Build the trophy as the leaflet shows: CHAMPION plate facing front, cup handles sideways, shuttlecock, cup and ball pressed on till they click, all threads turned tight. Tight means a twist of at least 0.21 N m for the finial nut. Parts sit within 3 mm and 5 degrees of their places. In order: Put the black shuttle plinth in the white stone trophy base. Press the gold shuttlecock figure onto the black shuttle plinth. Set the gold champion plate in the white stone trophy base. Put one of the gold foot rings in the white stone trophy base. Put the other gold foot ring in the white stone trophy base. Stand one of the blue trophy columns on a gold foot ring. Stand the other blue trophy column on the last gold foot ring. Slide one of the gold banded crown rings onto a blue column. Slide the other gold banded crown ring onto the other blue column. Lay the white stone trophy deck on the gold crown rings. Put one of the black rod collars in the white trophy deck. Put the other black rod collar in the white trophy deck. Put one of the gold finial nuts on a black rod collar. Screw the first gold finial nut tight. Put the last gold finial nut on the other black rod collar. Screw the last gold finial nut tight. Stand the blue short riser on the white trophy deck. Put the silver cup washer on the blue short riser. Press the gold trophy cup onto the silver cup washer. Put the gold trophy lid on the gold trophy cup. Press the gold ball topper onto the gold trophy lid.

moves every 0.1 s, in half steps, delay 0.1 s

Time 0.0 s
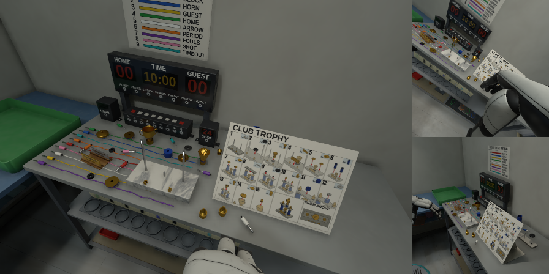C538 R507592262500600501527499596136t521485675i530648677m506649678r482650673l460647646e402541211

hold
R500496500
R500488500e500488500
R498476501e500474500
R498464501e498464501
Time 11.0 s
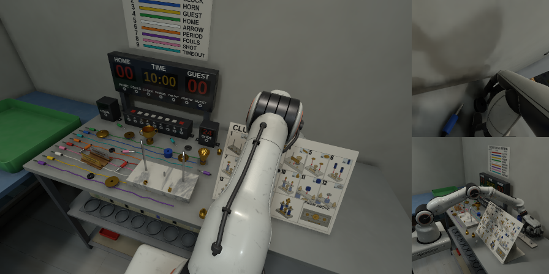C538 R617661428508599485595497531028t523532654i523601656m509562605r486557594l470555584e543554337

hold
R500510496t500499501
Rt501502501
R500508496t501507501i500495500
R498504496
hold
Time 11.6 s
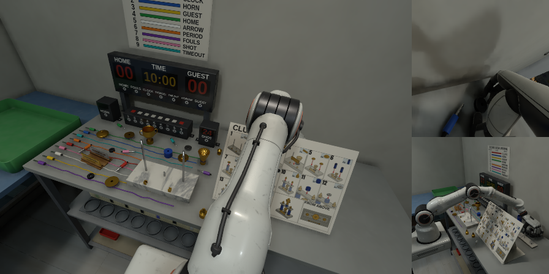C538 R617661428508599485595497531026t523534654i523600656m509562605r486557594l470555584e543554337

Rt500498500i500500501
R500506496t501500500i500498500m500500499r500500499
Rt501502499i501496499m500500495r500500496l501501497
Rt501505499i501495498l501501496
Ri501496499m500500495r500500496
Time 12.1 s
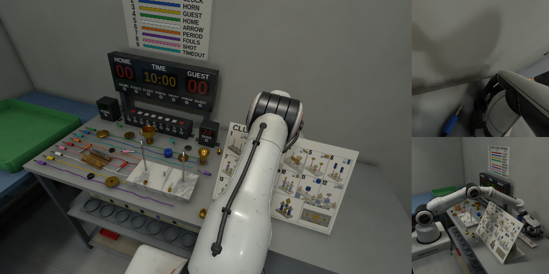C538 R617661428508599485595497531021t524537654i524597656m509562602r486557591l470556583e543554337

Rt501505499i501495499m500500496r500500496l501501496
R498500496m500500496r500500496
R498492496m500500496r500501496l501501497
R498484496m500500496r500501496l500501497
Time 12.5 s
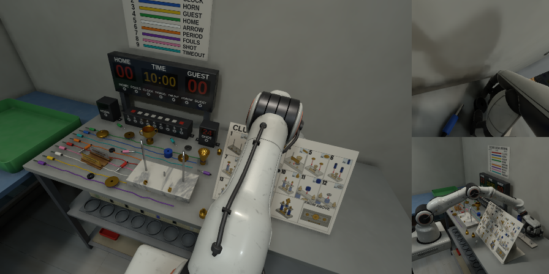C538 R617661428508599485595497531020t524538654i524596656m509562597r486557586l470557578e543554337

R498478496t500505499i500495499m500500496r500501496l500501497
R499470498m500500496r499501496l500501497
R499458498t500506499m500501496r499501497l500501497
R499436498
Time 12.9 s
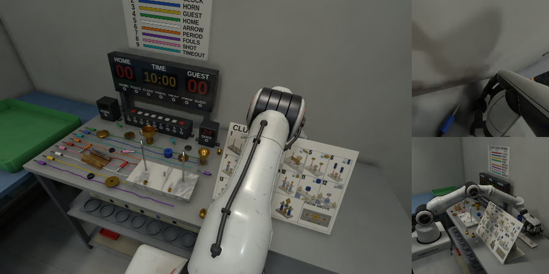C538 R617656428508599485595497531020t524538654i524596656m509562592r486558582l470558574e542552336

R498418496i501494498m500502498r500502498
R499398498
R497384497
R494370496
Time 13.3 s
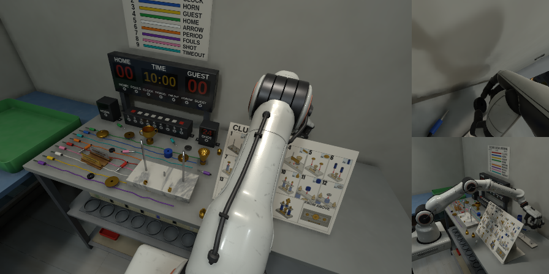C538 R617637427509599485595496531021t524538654i524596656m509564589r486560580l469559573e541543332

R491366495
R489362494
R484362492
R477362490498496501500
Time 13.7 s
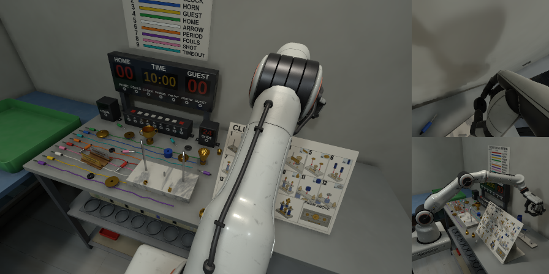C538 R614608427509599486595496531021t524538654i524596656m509564589r486560580l469559572e538533327

R469368487498488501500
R458378482498484501500
R448396478497484499500
R433428473497484499500
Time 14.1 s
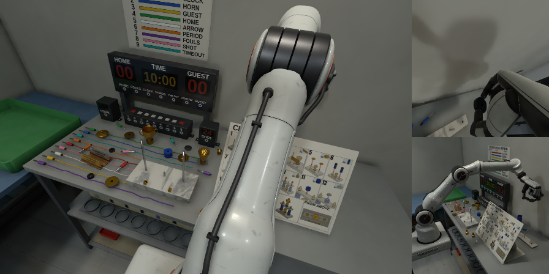C538 R607580424510599486592496540021t524538654i524596656m509564589r486560580l469559572e533523320

R417460467498484501500
R400484461498482501500
R387494455498482501500
R376496451498480501500
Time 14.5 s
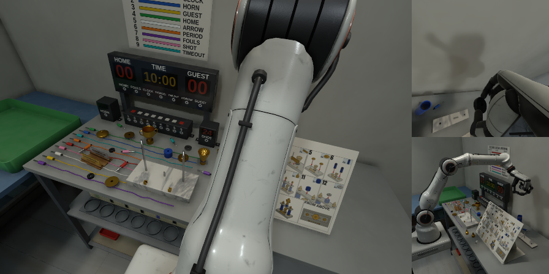C538 R588573417513598487586495552021t524538654i524596656m509564589r486560580l469559572e524509307

R371498449498480501500
R374498450498480501500
R374500452497480503500
R374498450497480503500
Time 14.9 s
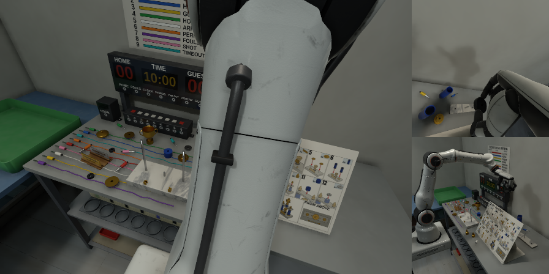C538 R559573406517598489576494564021t524538654i524596656m509564589r486560580l469559572e513499288

R373498448496480502500
R373498448496478502500
R372500451497478503500
R372498451497480503500
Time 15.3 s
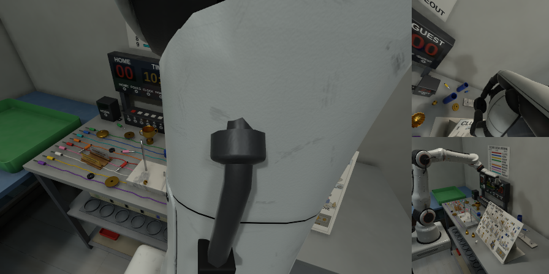C538 R531573396519598491565494576021t524538654i524596656m509564589r486560580l469559572e508495273

R372498451497480503500
R374498452497480503500
R377498453497480503500
R387506456497482503500
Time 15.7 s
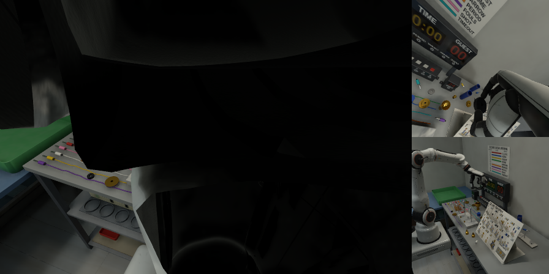C538 R503572386521598494552494585021t524538654i524596656m509564589r486560580l469559572e507494262

R402516462496484502500
R418542469497484503500
R431576474497486503500
R447604481499490503500
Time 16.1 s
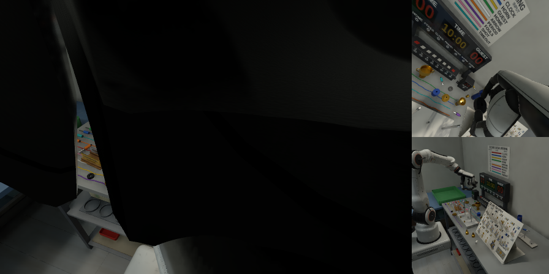C538 R483579378522597496541495591021t524538654i524596656m509564589r486560580l469559572e508494259

R459624484
R474632489
R482634492
R489630494
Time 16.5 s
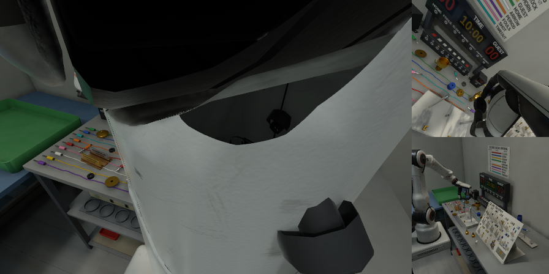C538 R475606375522597496538495592021t524538654i524596656m509564589r486560580l469559572e503495267

R495616498
R497602499
R499588498
R500570500
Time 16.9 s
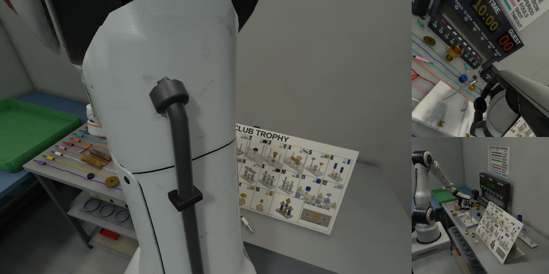C538 R473631374522597496538496592021t524538654i524596656m509564589r486560580l469559572e494498280

R502552499501500502500
R502534499
hold
hold
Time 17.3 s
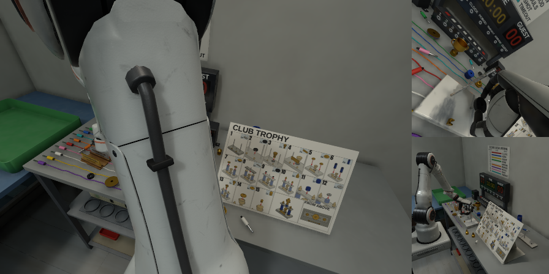C538 R473642374521598495539496592021t524538654i524596656m509564589r486560580l469559572e489501288

R502498499
hold
R503504501503498501500
R504512500506498500500
R504518498506498500500
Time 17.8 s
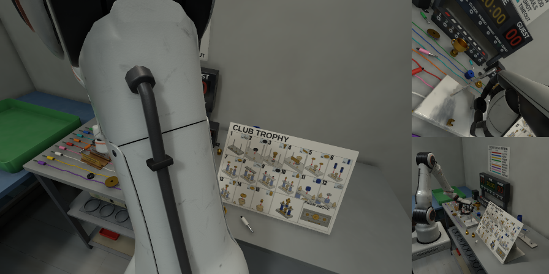C538 R473642374521598497538495592021t524538654i524596656m509564589r486560580l469559572e489501288

R502516499
R501514497
R501514497
R501520497
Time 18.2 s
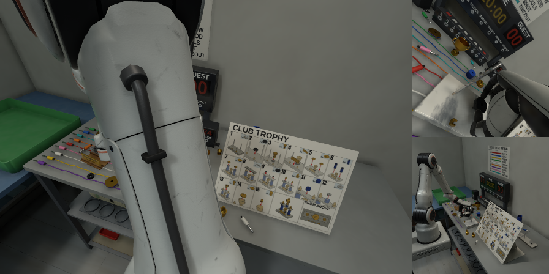C538 R473646375522598499537492593021t524538654i524596656m509564589r486560580l469559572e487502291

R502526499
R502524499
R501520497
R501514497
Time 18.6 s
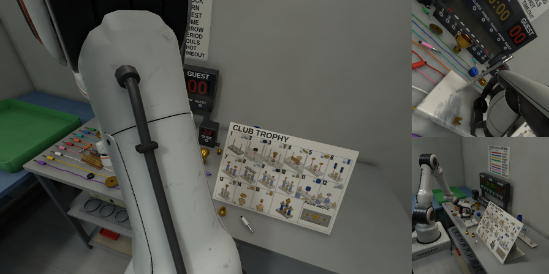C538 R474651375522598499537492592021t523538654i524596656m509564589r486560580l469559572e485504294

hold
hold
Rt501503500i501495499
R501498497t500501500i500499500
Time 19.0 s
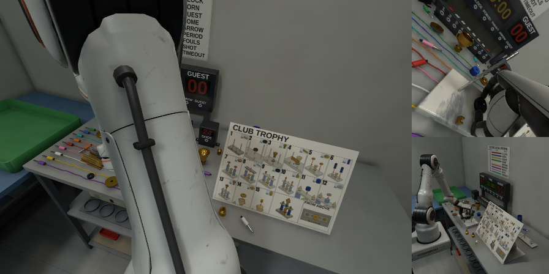C538 R474653375521598499537492593021t523538654i524596656m509564589r486560580l469559572e484505295

Rt500499500i500501500
R502498499t500498500
Rt500498500i500502500
R502494499t500497500i500502500
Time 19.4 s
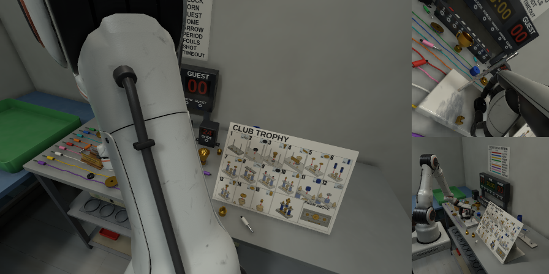C538 R474652375521598499537492593023t523537654i524598657m509564589r486560580l469559572e484505295

R501478497t499496500i499503500
R501460497t500497500m500499504r500499502l500499502
R501448497t500498501m500499508r500496505l501496504
R502450499t501499501i500501500m500499508r500498508l501497507
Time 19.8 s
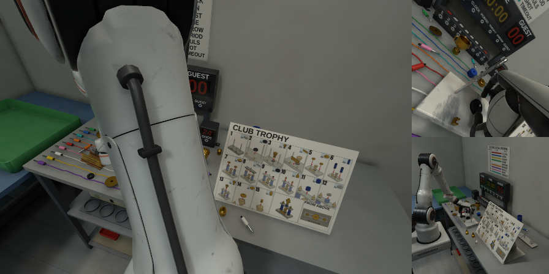C538 R474647375521598500537492593028t522533654i523601657m509564591r486559581l469558573e486503292

R502468499m500500509r500499506l500499505
Rt501499500m500499508r500500504l500500503
Rm500499507r500500503l500500502
Rr500500503l501500502
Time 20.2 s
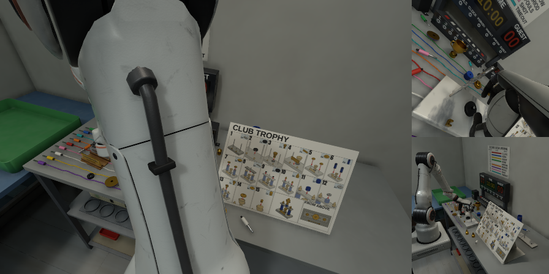C538 R474641375521598500537492593029t523532655i523601657m509562603r486557588l469556580e489501287

Rr500500503l501500502
Rr500500503l501500502
R502498499r500500503l500500503
R504498498
Rl500500502
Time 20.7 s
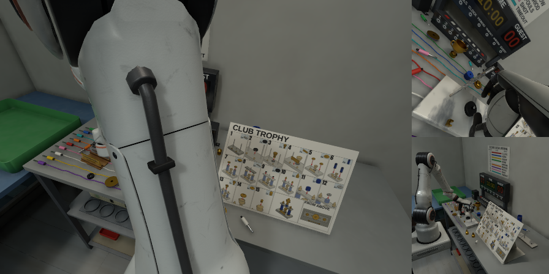C538 R474641375521598499537492593029t523532655i523601657m509562605r486557592l470556583e489501287

R504498498
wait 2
Rt500499501i500502502m500500501
Rt500492511i500512513m499501517
Rt501476521i502529521m498514545
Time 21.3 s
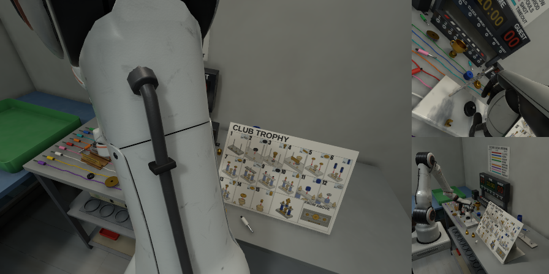C538 R474641375521598499537492593029t523532655i523602657m509562605r486557594l470556585e490501287

Rt499462519i507539517m498554566
Rt499462509i509531507m501582553
Rt498476500i506512500m502572525
Ri505505498m502538503
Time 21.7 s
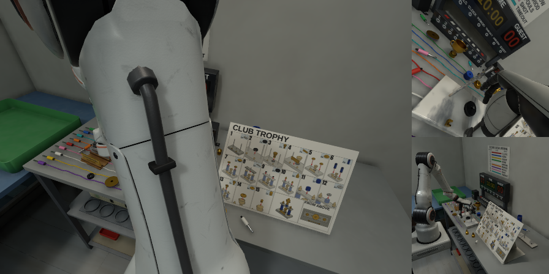C538 R474641375521598499537492593111t523494677i529644678m507610674r486557594l470556585e490501287

Rm501512499
Rm500503500
R503484501t500505501i501500499m500493500
R503458507t500510501i500494499m500487500
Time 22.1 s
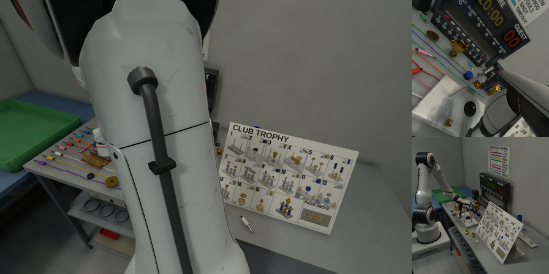C538 R474641375521598499537492593136t522485675i533642679m509649678r486557594l470556585e490501287

R508440525t499513501i500494499m500487500
R515434548500502500500t499513500m500488500
R520446559501510502500t500512500i500494499m500487500
R519464557500524504500t500512500i500490499m500488500
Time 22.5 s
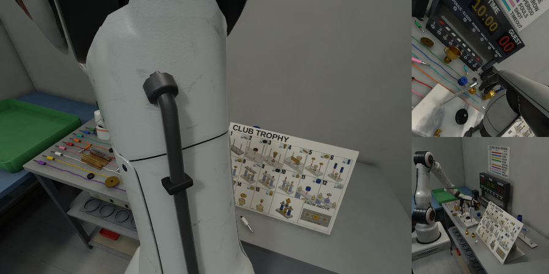C538 R476630380521598500537492592115t521498677i533635679m509634678r486557594l470556585e494499283

R517482547500532504500t500512500i500490499m500488500
R516486545502534504500t500512500i500489500m500488500
R516488543504534505500t500510500i500487500m500488500
R516492545504536505500t500510500i500487500m500495500
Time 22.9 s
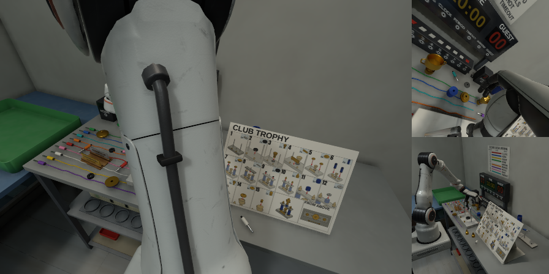C538 R479625392517598495557495582086t521513677i533623678m509618678r486557594l470556585e492501291

R516494545504536505500t500502500i500495500m500495500
R518496544503534503500t500502500i500496500
R519496546504534505500t500498500i501500500m500500501
R516498545504534505500t500504500i500497500m500499500r500500499l501500499
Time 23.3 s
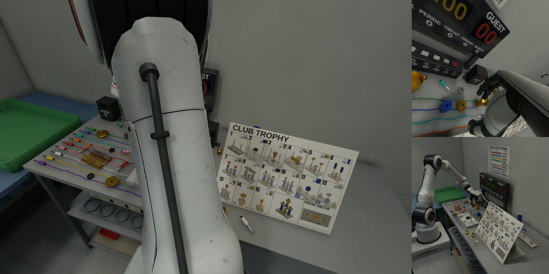C538 R482623402511599493578496563070t521520677i533612678m509610678r486557594l470556585e489507301

R518496544504534505500t500502500r499500500l501500500
R520498544505534502500i500499500
R527498539505534502500t500505500i500497500m500497500r500500498l500500499
R531498535506536504500t500501500i500500501m500501500r500500501l500500501
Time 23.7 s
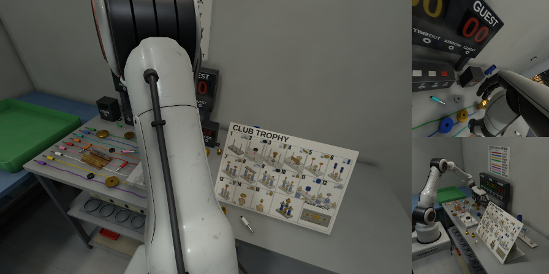C538 R486623412506600493591497540066t521522677i533610678m509609678r486557593l470556584e488514312

R539498527506536504500i500501500m500501500r500500501
R545498514505534502500i500501500l500500501
R548498496505534502500
R544498480507534501500
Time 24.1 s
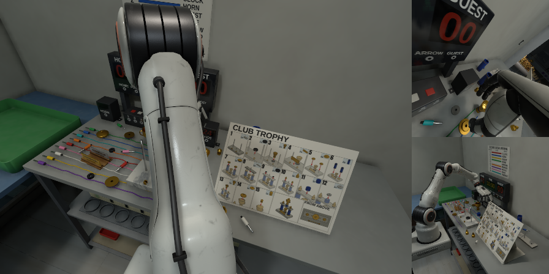C538 R494623419502600496599499513065t521524677i534610678m509610678r486557594l470555585e489520320

R548498465507530501500
R553498450503520501500
R556504441500510500500
R547514442500504500500
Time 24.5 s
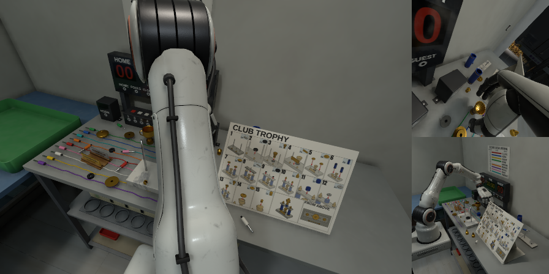C538 R504623412500600500600500492065t521523677i534609678m509610678r486557594l469556585e494517318

R536524455
R519532477
R507530491
hold
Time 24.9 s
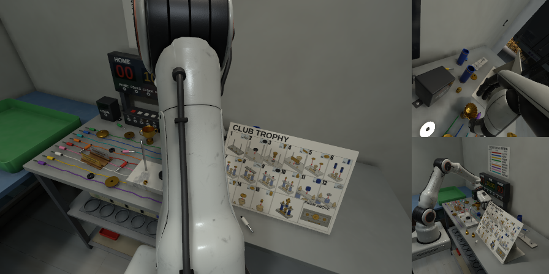C538 R512629403499600501599501490065t521523677i534609678m509610678r486557594l469556585e497513313

R501500497
hold
hold
R502520499
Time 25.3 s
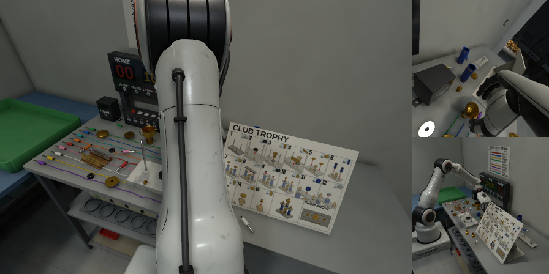C538 R512631403500600500599500490065t521523677i534609678m509610678r486557594l469556585e497514314

R504542498
R504554498
R501550497
R501540497
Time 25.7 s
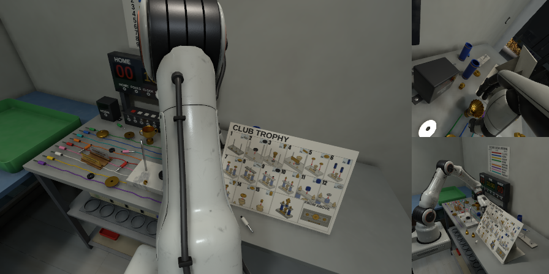C538 R512640403500600500599500490065t521523677i534609678m509610678r486557594l469556585e496517318

R501528497
R501514497
hold
hold
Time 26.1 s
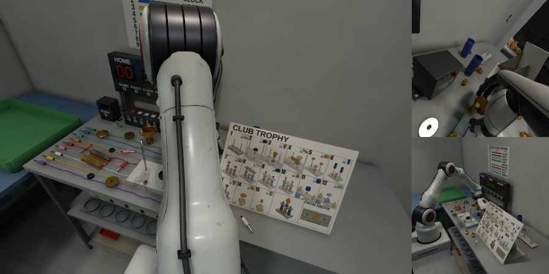C538 R512646403500600500599500490065t521523677i534609678m509610678r486557594l469556585e495519321

hold
Rt500503500i500497500m500497500
Rt500505500i500495500m500495500
Rt500505500i500495500
Rt500505500i500495500m500495500
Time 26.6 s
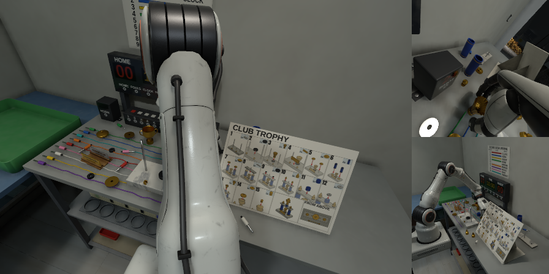C538 R512646403500600500599500490058t521527677i534606678m509606678r486557594l469556585e495519320

Rt500504500i500495500m500495500
Rt500504500i500495500m500495500
Rt500504500i500495500m500495500
Rt500504500i500495500m500495500
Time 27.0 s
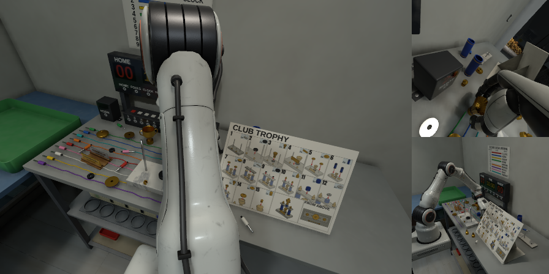C538 R512646403500600500599500490047t522531677i534600678m509600678r486557594l469556585e495519320

Rt500504500i500495500m500495500
Rt500505500i500495500m500495500
Rt500505500i500495500m500495500
Rt499505500i500495500m500495500
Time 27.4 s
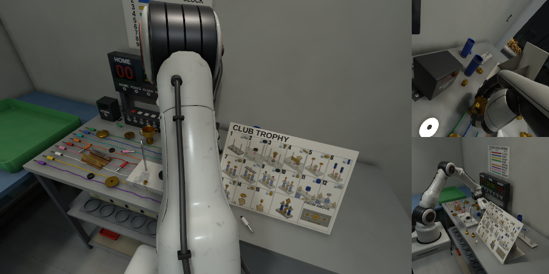C538 R512646403500600500599500490038t522536677i534594678m509595678r486557594l469556585e495519320

Rt499500500i500495500m500501500
Rt500509498i500497499m500497499r500500499l501500499
Rt502525493i498490497m500489496r500500496l501500496
Rt504538487i497484494m499482493
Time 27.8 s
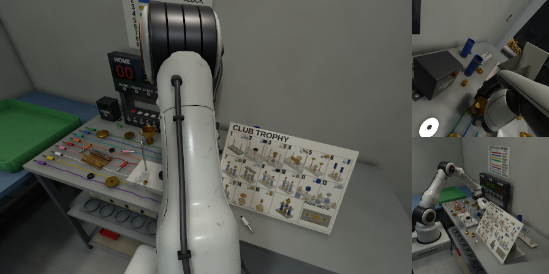C538 R512646403500600500599500490033t521538677i534591678m509593678r486557594l470556584e495519320

Rt503529491i498487496m499486495r500500496l501501496
Rt503529491i498485495m499485494r500500496l501501496
R501496497r500500496
R501480497r500501496l500501497
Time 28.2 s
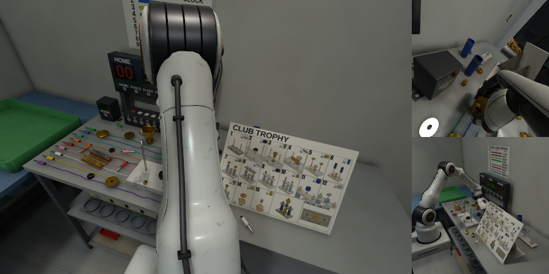C538 R512646403500600500599500490030t522540676i534590678m508593678r486557588l470557579e495519320

R501460497r500501496l500501497
R501438497500508500500
R500426496500516500500r500501496l500501497
R493412492500524500500t503531490i498484495m500484494l500501497
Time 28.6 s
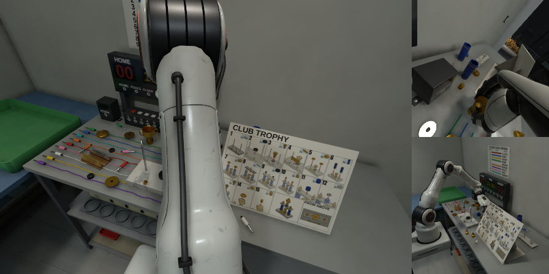C538 R512636403500600501599500486030t522540676i534590678m508592678r486557584l470558576e496517318

R483406485499530498500t504535488i497482494m500482493
R470408475499532498500t504538486i497480493m499480492r499502498l500501498
R458416465497532499500t505540485m499479491
R443434456497532499500
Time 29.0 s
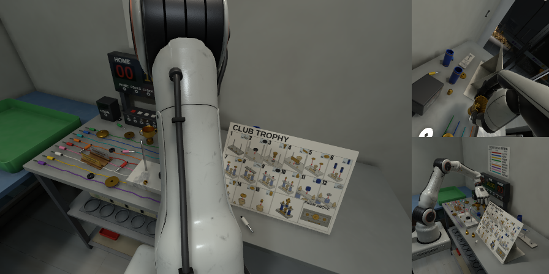C538 R507616399501600501593500464029t522540676i534590678m508592678r486559580l469559573e496513313

R431448448498534501500r500502499
R427468443498532501500
R424482440498532501500
R420500437497532499500
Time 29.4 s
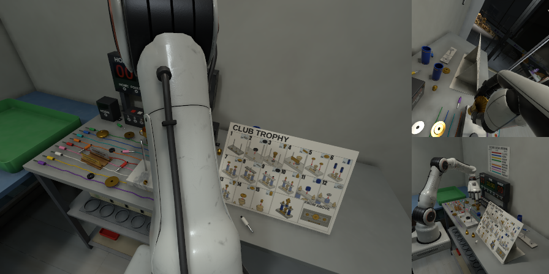C538 R492606389501600501582500443029t522541676i534590678m509592678r486561579l469559572e492511310

R424518440498532501500
R436542448498532501500
R454558462496528502500
R472568475496526502500
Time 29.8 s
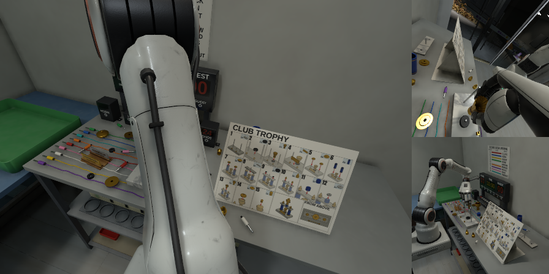C538 R476612377503600500566499425029t522541676i534590678m509592678r486561579l469559572e487512309

R488564486499522503500
R497552493499512503500
R500540496499504503500
R501522497
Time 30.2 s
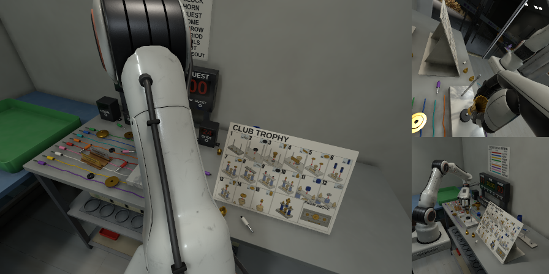C538 R473625375503600499556497417029t522541676i534590678m509592678r486561579l469559572e485517314

hold
hold
hold
hold
R502508499
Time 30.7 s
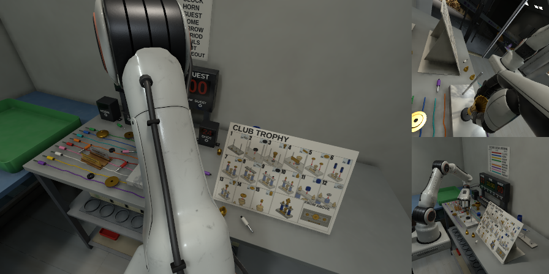C538 R473627375502600499556498417029t522541676i534590678m509592678r486561579l469559572e485518315

R502516499
R502518499499500503500
R501514497
R503512497
